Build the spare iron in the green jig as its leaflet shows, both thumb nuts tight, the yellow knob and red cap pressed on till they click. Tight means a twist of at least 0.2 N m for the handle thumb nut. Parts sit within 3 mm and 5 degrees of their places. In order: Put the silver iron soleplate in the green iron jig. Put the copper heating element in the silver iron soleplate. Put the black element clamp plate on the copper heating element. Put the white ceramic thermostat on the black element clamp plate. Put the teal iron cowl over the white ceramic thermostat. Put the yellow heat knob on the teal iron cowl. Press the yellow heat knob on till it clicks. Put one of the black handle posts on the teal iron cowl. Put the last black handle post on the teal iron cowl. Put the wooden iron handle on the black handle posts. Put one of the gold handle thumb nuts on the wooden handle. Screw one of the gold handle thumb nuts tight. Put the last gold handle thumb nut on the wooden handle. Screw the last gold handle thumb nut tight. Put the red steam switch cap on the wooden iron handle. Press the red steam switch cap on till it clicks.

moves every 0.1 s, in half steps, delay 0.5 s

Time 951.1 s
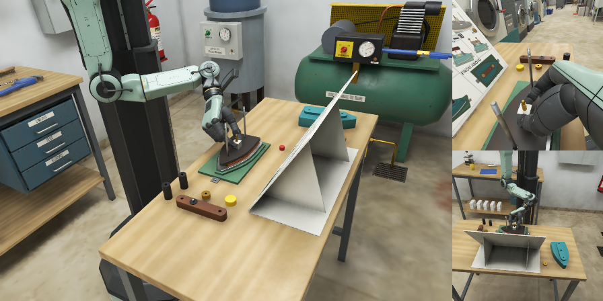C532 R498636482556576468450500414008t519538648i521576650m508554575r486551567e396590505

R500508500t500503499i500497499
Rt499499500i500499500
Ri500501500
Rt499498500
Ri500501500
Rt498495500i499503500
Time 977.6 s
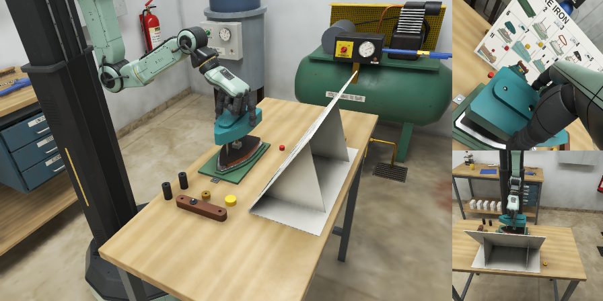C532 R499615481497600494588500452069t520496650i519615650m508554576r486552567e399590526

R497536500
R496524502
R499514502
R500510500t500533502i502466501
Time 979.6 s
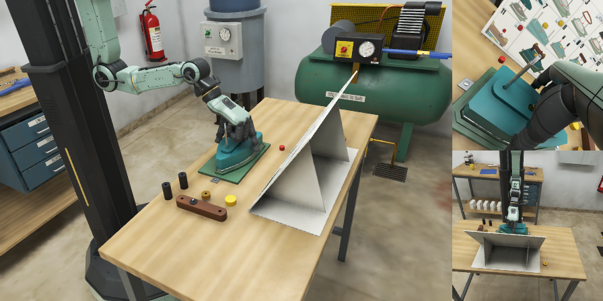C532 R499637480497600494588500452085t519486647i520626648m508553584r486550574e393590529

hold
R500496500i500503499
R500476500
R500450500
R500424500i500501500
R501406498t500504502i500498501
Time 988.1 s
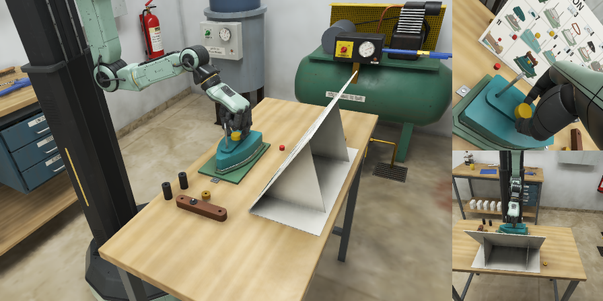C532 R499628481497600493588499452017t520531648i520580650m508553576r486552567e394590528

Rm499501506r500500505
Rm500500503
Rt500501500m500501502r500500502
hold
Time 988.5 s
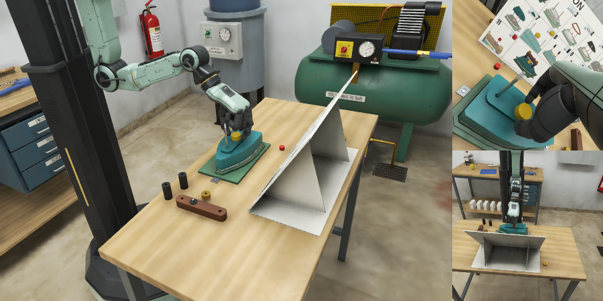C532 R499628481497600493588499452024t520526648i520586649m508552580r486550571e394590528

R500498500t500500501i499500500
R499484502t500499500
R499472502502500501500t500501500i500498500
R499478502t500505500i501494500
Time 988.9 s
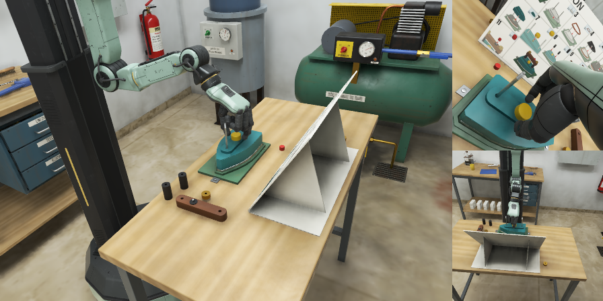C532 R499628481497600493588499452024t520526648i520586650m508552589r486548579e394590528

R500490500t500508500i501491500
Rt500511500i501489500
Rt500511500i501489500
Rt500510500i501494500
Rt500503500i501495500
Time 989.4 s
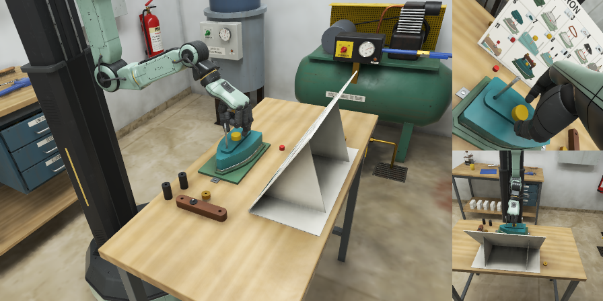C532 R499624481497600493588499452024t520526649i520586650m508552589r486548579e395590528

Rt500504500i500497500
Rt500507497i501490497m500500499r500500499
Rt500501500i500499500m500500501r500500501
Rt499500500
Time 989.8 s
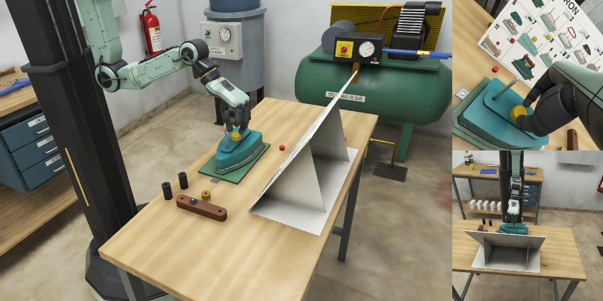C532 R499624481497600493588500452006t520538649i521573650m508553589r486548579e396590527

R500504500m500500501r500500501
R500510500t500499500
R500518500
R499524502
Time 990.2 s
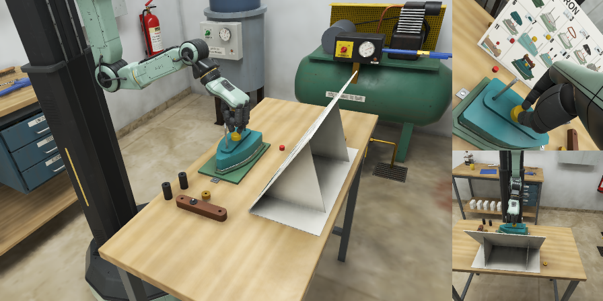C532 R499624481496600494588500452000t520545648i522566649m508553589r486548579e396590527

R496528502
R496532502t501501501
R497532500
R497530500
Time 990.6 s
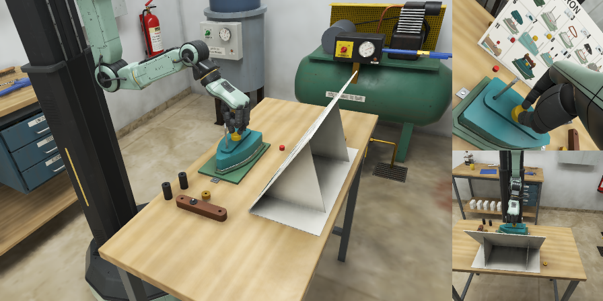C532 R499625481497600493588500452000t519543648i522570650m508553590r486548580e395590528

R496518502
R496504502t502499500i500501500
R497492500t502497500i500502499
R497484500
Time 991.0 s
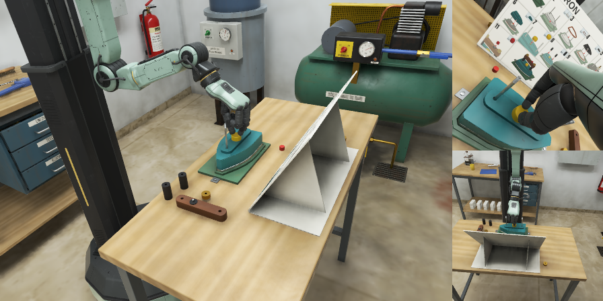C532 R499625481498600493588498452000t519543648i521570650m508553590r486548580e395590528

R499486502t500498500
R500494500i500501501
Rt499500500
hold
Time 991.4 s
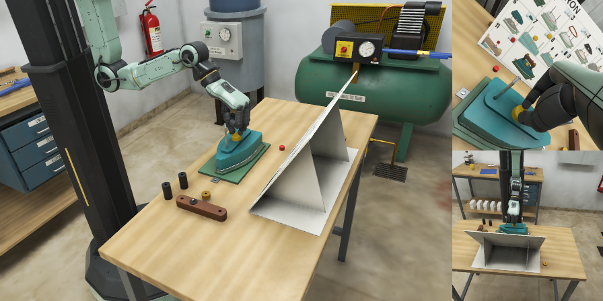C532 R499625481497600493588500452000t520543649i521570650m508553590r486548580e395590528

R500494500t499498500i499501500
R497466500t500495500i499505500
R494432498501502498500t500492500i499508500
R484406488508506496500t500490500i499511500
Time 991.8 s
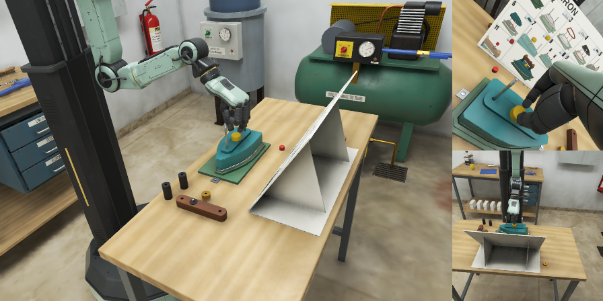C532 R498623481497600493588500452003t520540649i521572650m508553590r486548580e396590527

R470400477513510492500t500492500
R455438466518514489500
R443484459522518487500
R438506456525520487500
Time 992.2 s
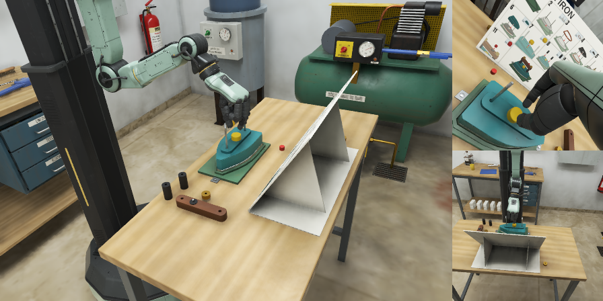C532 R498618481497600494587500452007t520537649i521575650m508553590r486548580e396590527

R439512458522520487500
R440522460520518487500
R439528461520516487500
R437532460520516487500
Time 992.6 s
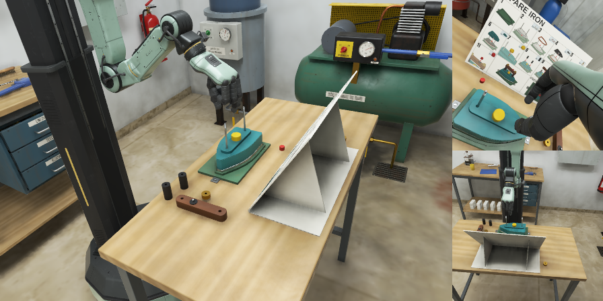C532 R491602476504600505583499444020t519529649i520584650m508553590r486548580e399590526

R436546459520518487500
R434562458520520487500
R436560456518524486500
R435552453515530484500
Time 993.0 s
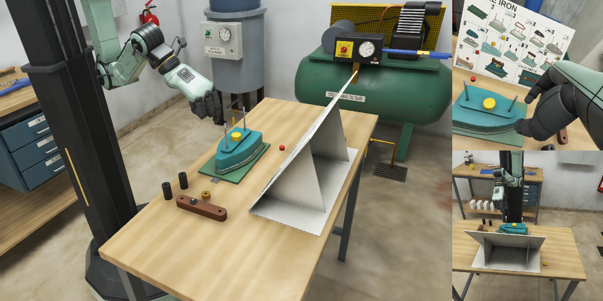C532 R479604469515597519575501434021t519528649i520584650m508553590r486548580e394590531

R436546452513534480500
R436542449513536477500
R433540446509540474500
R431540445506542472500
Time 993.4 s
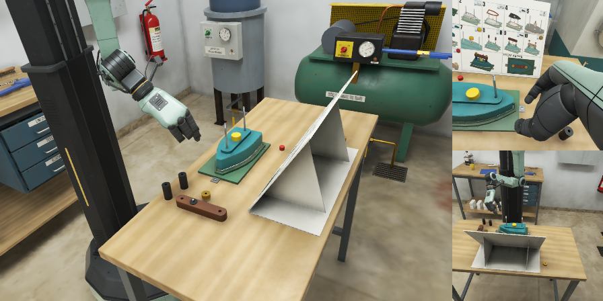C532 R464616459531589532564505424021t519528649i520584650m508553590r486548580e394589538

R431542442506544469500
R438546443504546468500
R464546458501536476500
R495540476498522486500
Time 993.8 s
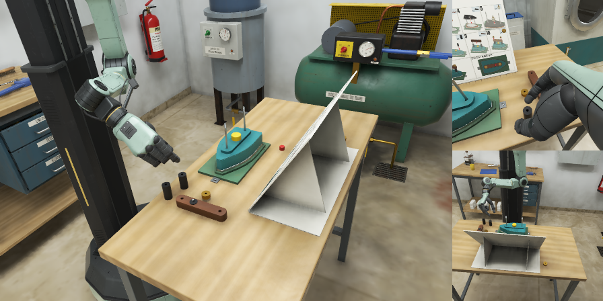C532 R450625448555578530543504410021t519528649i520584650m508553590r486548580e397589542

R507524490498510496500
hold
hold
R500500500
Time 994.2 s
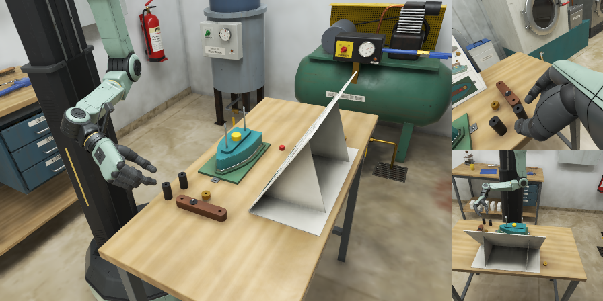C532 R437634435579560511513501401021t519528649i520584650m508553590r486548580e401589542

R503502500
R520510500
R539516502
R542518504
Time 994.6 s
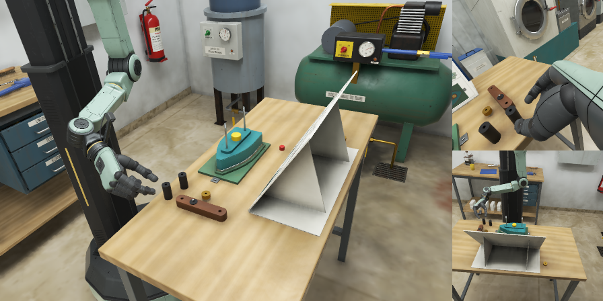C532 R438638433582557505506500400021t519528649i520584650m508553590r486548580e401589542

R535514504
R519508502
hold
hold
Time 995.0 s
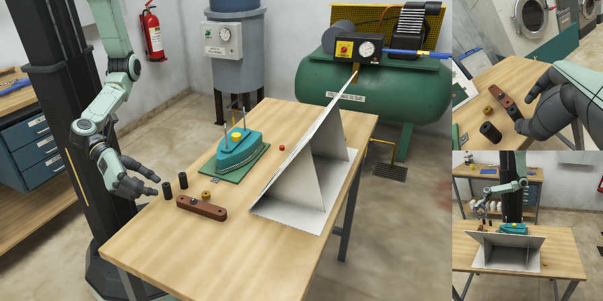C532 R441639433582558505506500400021t519528649i520584650m508553590r486548580e401589542

hold
Rt500504500i500497500
R498498499t500507500i500494500
Rt500507500i500493500
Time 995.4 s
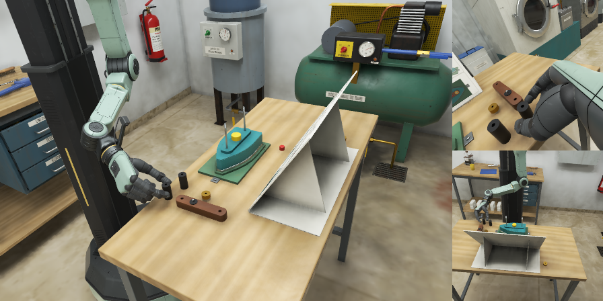C532 R447642433582558505506500400021t519528649i520584650m508553590r486548580e399589543

Rt500506500i501493500
Rt500505500i501493500
Rt500505500i501493500
Rt500502499i500497499
Rt500506498i501493498m500500498r500500498
Rt501511496i502490496m500499496r500500496
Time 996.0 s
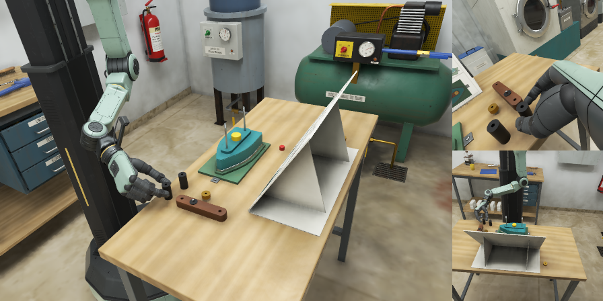C532 R446641433582558505506500400014t520533649i520580651m508553590r486548580e399589543

Rt501512496i502489496
Rt501513497i502488497m500500496r500500496
R500494500t501512497i501488497m500500496r500500497
R500466500m500500496r500500497
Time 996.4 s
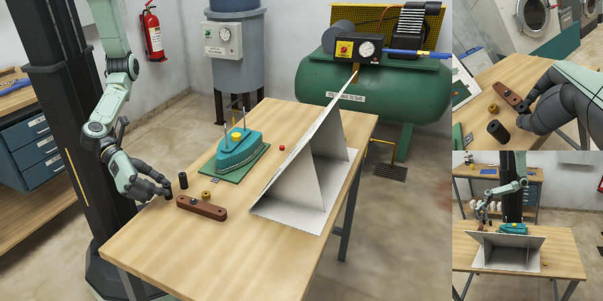C532 R446641433582558505506500400008t520537649i521575651m508553590r486548580e399589543

R502434501m500500496r500501497
R506404505500496500500
R516390512500490500500m500500496r500501497
R543410530503472500500
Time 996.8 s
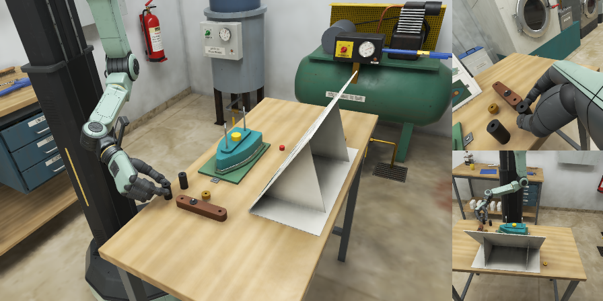C532 R446641433582558505506500400006t520537648i522574650m508552586r486548576e399589543

R571438552504454501500m500500497r500501497
R585456567506448502500m500501497r500501497
R586462575506448505500
R585462580506452505500
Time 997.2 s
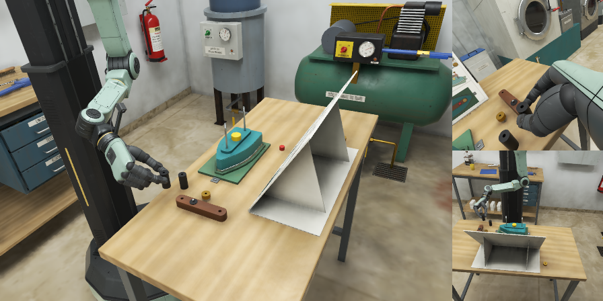C532 R447631433582558505506500400006t519538649i521574650m508552582r486549572e399588545

R585458580505456504500
R588456567501458498500
R589458548498458493500
R575472527496464489500
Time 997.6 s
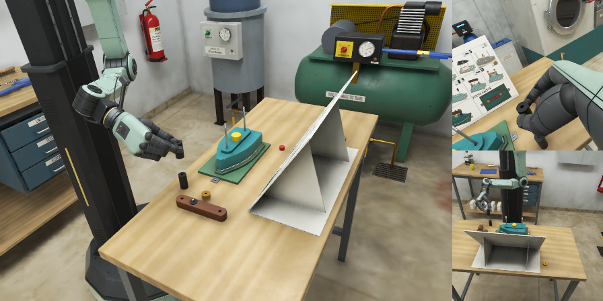C532 R460612445575559529534503406006t519538649i521574650m508553577r486550569e397589541

R552488512497474488500
R526496505500488490500
R509498502501496496500
hold
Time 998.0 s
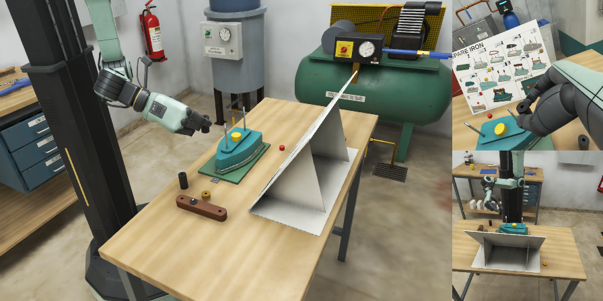C532 R478604462559560553563507423007t519538649i521574650m508553576r486551568e396590533

hold
hold
hold
R500502500
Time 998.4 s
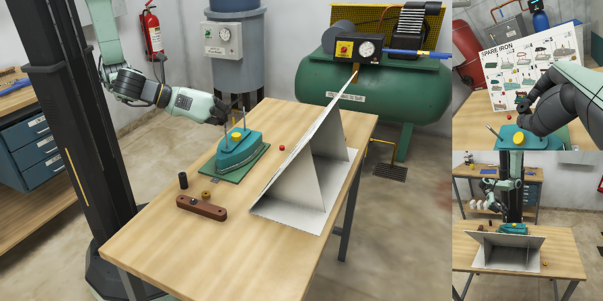C532 R490600466552558563577500436007t519538649i521574650m508553576r486551568e400590523

hold
hold
hold
R501508498
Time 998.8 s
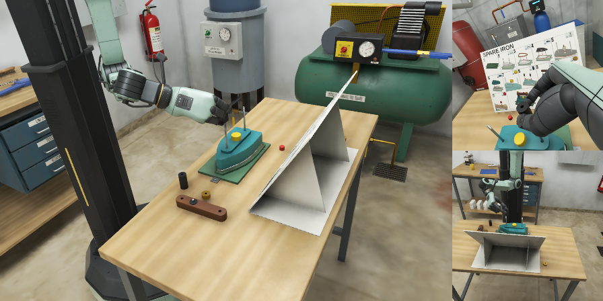C532 R490600466552557563577500437007t519538649i521574650m508553576r486551568e400590523

R501516498499500502500
R500518500
R499518502
hold
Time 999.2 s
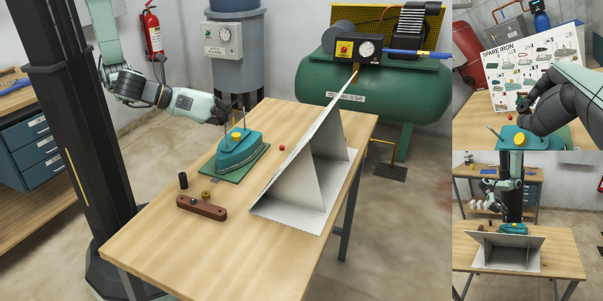C532 R490600466552557563577500437007t519538649i521574650m508553576r486551568e400590523

hold
hold
hold
hold
